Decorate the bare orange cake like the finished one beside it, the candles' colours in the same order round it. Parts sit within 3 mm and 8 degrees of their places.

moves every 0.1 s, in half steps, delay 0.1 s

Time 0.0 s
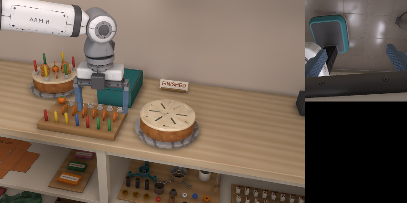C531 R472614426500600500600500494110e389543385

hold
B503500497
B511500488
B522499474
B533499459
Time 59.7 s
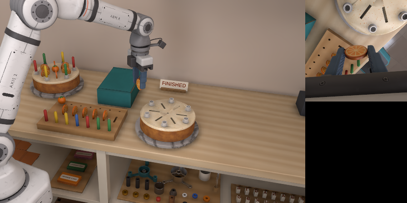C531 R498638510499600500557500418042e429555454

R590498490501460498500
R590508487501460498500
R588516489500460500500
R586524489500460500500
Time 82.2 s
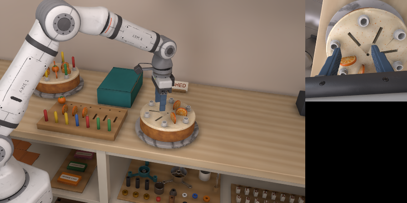C531 R509654501501600500480500598055e437559454

R390508530500518500500
R391510528500518500500
R391510528500516503500
R393512530500518503500
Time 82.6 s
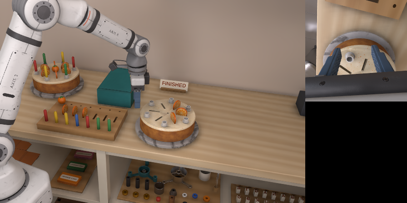C531 R487656507501600500492500600055e425553453

R393514530500518500500
R392514531500518500500
R392516531500516500500
R393518530499518502500
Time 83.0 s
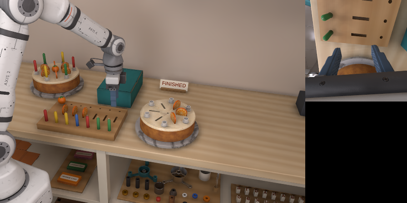C531 R465659513501600500505500600055e415550453

R396520529500518500500
R397522528502518501500
R409524524502514501500
R426526519500512503500
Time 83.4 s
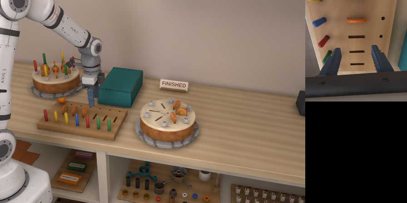C531 R444663519501600500517500599055e408549454

R452528514499508502500
R478526506
R494520501500502500500
R501510498
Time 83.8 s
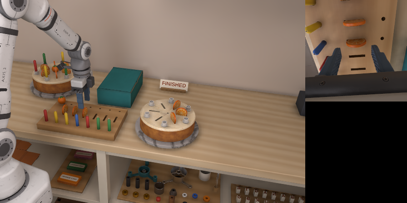C531 R438669520500600500521500598055e407550457

hold
hold
hold
R500514500
R499530502
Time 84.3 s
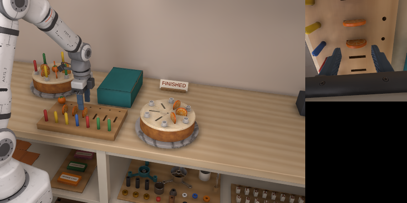C531 R438670520500600500521500598055e408550458

R499546502
R500546500
R501536498
R501520498
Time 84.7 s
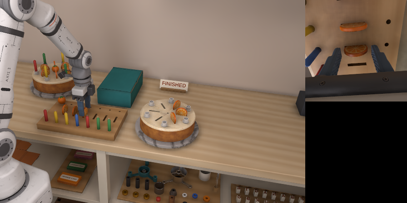C531 R438678521500600500521500598055e410553463

R500508500
hold
hold
R500500500500500500486
hold
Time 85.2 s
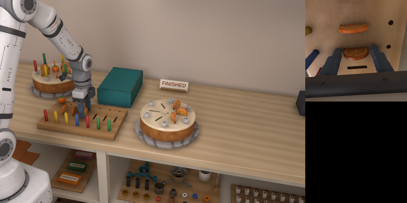C531 R438680521500600500521500598055e410553464

hold
R500498500
hold
hold
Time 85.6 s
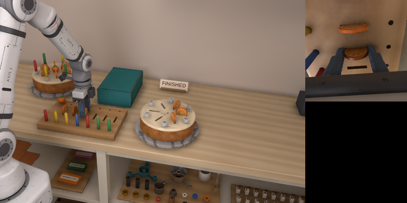C531 R438679521500600500521500598043e410553464

R500490500
R500472500
R513450500502496501500
R536434499502490501500
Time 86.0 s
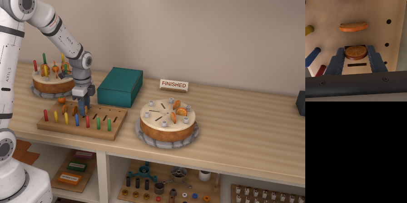C531 R439674521500600500520500598042e409552461

R564432501500484500500
R589440502500480500500
R603454502500480500500
R612464501500480500500
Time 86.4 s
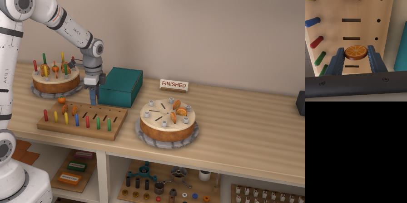C531 R455662521500600500508500600042e413551457

R613472502498480499500
R613476502498480499500
R613480502500480500500
R614482501501482498500
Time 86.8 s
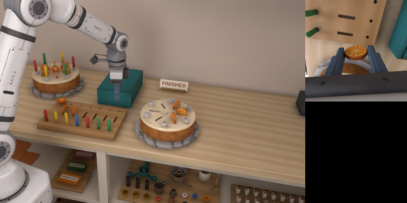C531 R478657521500600500493500600042e423555460

R616486502501482498500
R616490502501480498500
R616494502500480500500
R614496501500480500500
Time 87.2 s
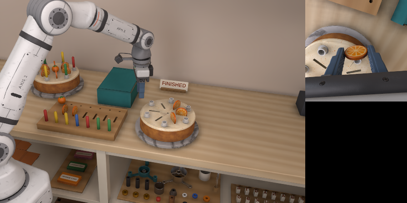C531 R501654521500600500480500598042e436563464

R602504501500482500500
R583512500501486498500
R554518501501490498500
R526522499
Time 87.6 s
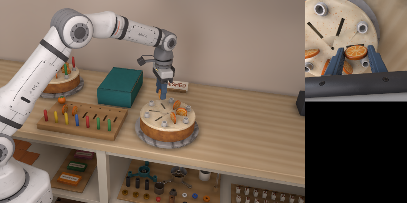C531 R518656521499600500470500595042e448573467

R506520502
hold
hold
hold
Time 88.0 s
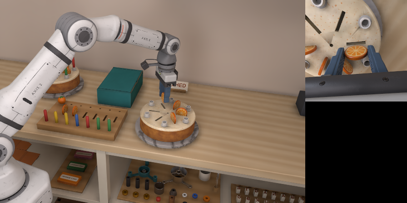C531 R519659521500600500469500595042e449574467

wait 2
R501508498
R501516498
R501522498
R500518500
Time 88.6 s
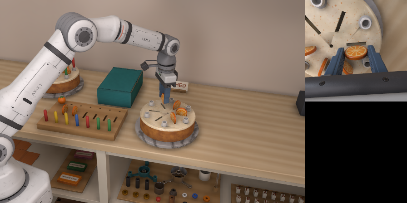C531 R520661521500600500469500595042e449575468

R498516499
R500516500
R500514500
R500512500
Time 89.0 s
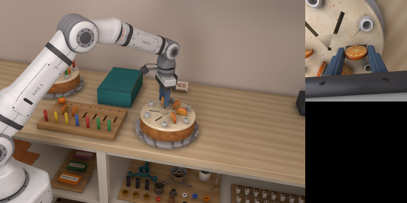C531 R520665521500600500469500595042e450576468

R498508499
R500506500
R500502500
hold
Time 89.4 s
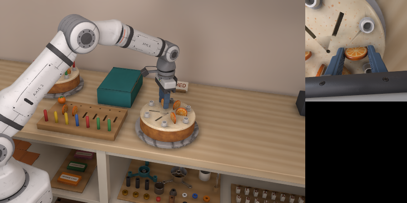C531 R519666521500600500469500595042e450576468

hold
hold
R500500500500500500513
hold
hold
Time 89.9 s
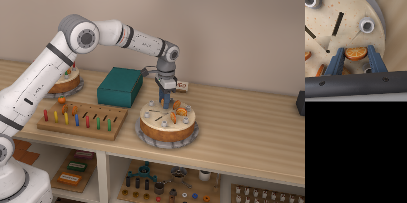C531 R519666521500600500469500595048e450576468

hold
R500496500
R500480500
R500462500
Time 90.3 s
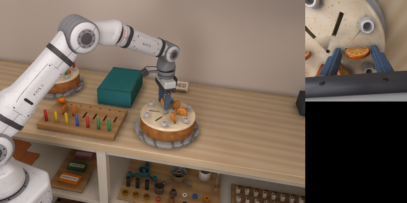C531 R519665521500600500469500595055e450576468

R500446500
R493442500
R467454500500506500500
R434472501500512500500
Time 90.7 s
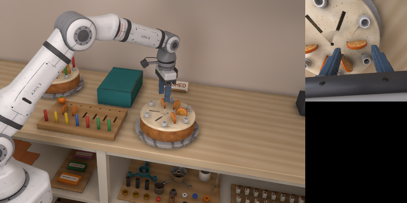C531 R517655521500600500471500596055e446572466

R407490500500514500500
R394500501500516500500
R387504500500518500500
R386506502499518502500
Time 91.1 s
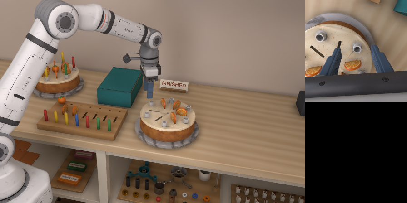C531 R497654522501600501481499598055e434561463

R387508500499518502500
R389510502499518502500
R389512502500518500500
R389512502500518500500
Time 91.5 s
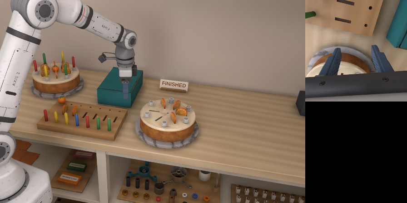C531 R474656522500600500494500600055e421554459

R390514500500518500500
R390514500499518502500
R389518502499516502500
R390518503500516500500
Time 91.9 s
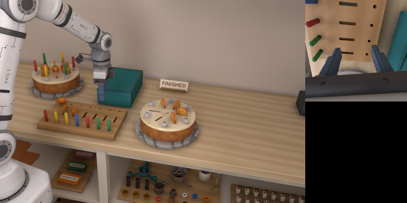C531 R452659523500600500506500600055e411550456

R393522502500518500500
R398522499502518501500
R416526499500514503500
R437528500499510502500
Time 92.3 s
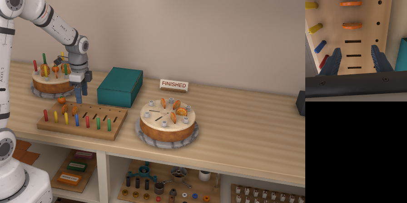C531 R432664523501600500518499598055e404548455

R466528502499506502500
R487524500
R498514499
hold
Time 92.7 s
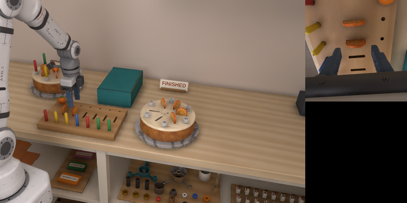C531 R427669523500600500521500598055e403549457

hold
hold
R500514500
R500530500
R500546500
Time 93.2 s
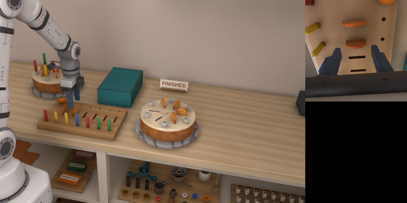C531 R427671523500600500521500598055e404550459

R500546500
R500536500
R500520500
R501508498
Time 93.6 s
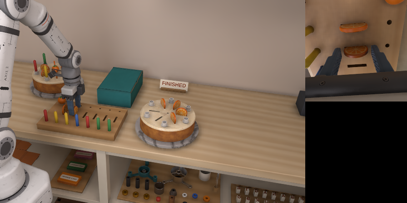C531 R427679523500600500521500598055e406552464

hold
hold
R500500500500500500486
hold
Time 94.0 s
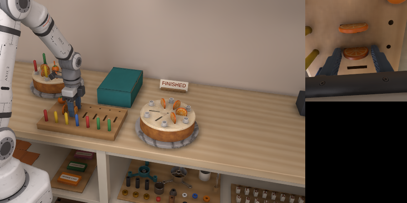C531 R428680523500600500521500598055e406552464

hold
hold
hold
hold
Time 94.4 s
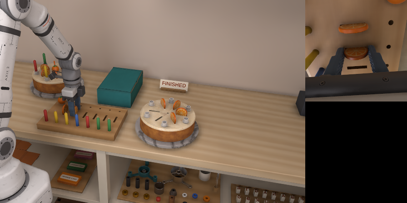C531 R428680523500600500521500598043e406553464

R500496500
R500480500
R503458500500502500500
R519434494500508500500
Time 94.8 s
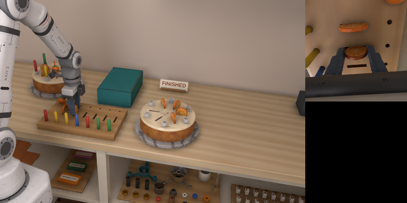C531 R428676523500600500521500598042e405551462

R541420488501514498500
R569424482500516500500
R586438475500516500500
R600456473500518500500
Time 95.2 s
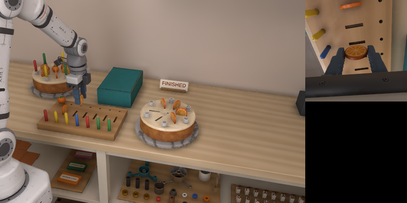C531 R440661519500600500531500595041e406548453

R600466473500518500500
R564482481
hold
R500500500
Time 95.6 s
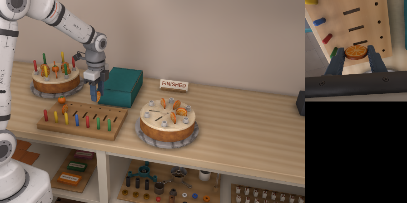C531 R453657515499600500538500592041e410548451

R500500500500500500500
R501500498
hold
hold
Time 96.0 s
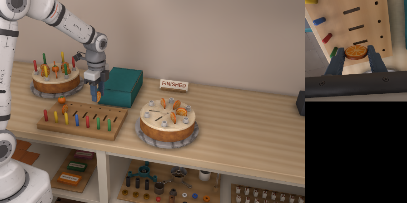C531 R453657515499600500538500592041e410548451

R519498494500504500500
R544496488500506500500
R578494479500512500500
R600494470500516500500
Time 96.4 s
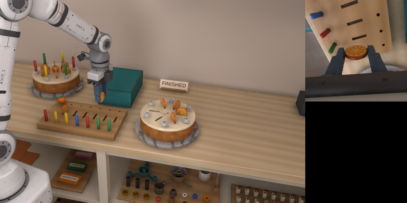C531 R461656513499600500542500591041e413549451

R614494468500518500500
R617494468498518499500
R617496468498518499500
R615498466500518497500
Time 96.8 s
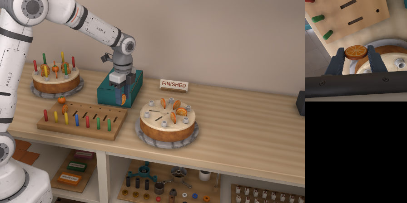C531 R484655507499600500553500585041e424553452

R615500466500518497500
R612502467498518499500
R602508471500516500500
R585514476501514498500
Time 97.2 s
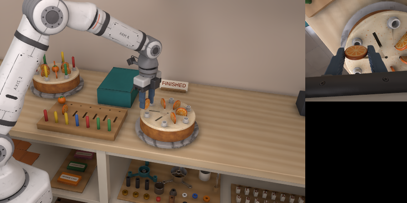C531 R507656500499600500563501577041e437559453

R556518485500510497500
R529518492
R508512499
hold
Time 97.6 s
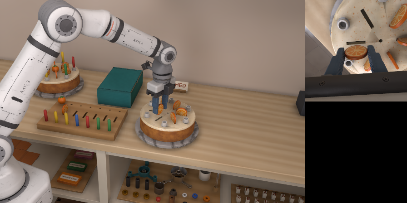C531 R515659498500600500567500575041e442562454

hold
R500500500
hold
R500504500
R498514499
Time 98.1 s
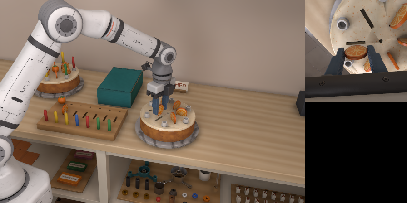C531 R515659498500600500567500575041e442562454

R500520497
R501520498
R500516500
R500516500
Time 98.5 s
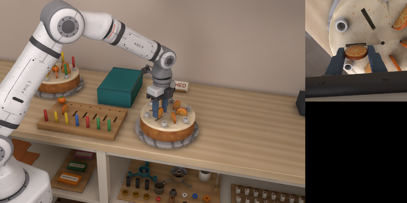C531 R515663498500600500567500575041e443563455

R500514500
R500512500
R500510500
R498508499
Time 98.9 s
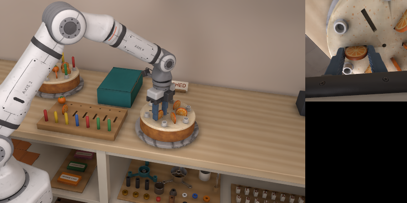C531 R515666498500600500567500575041e444564455

hold
hold
hold
R500500500500502500514
hold
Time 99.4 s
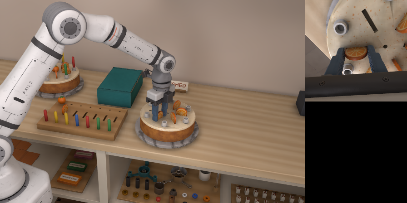C531 R515666498500600500567500574043e444564455

hold
hold
R500490500
R500472500
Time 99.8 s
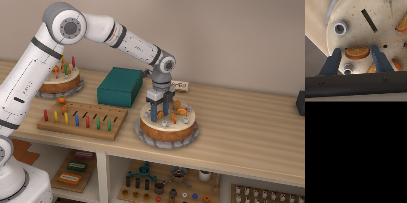C531 R515666498500600500567500574056e444564455

R500452500
R500440500500498500500
R486442505500496500500
R459454512500492500500
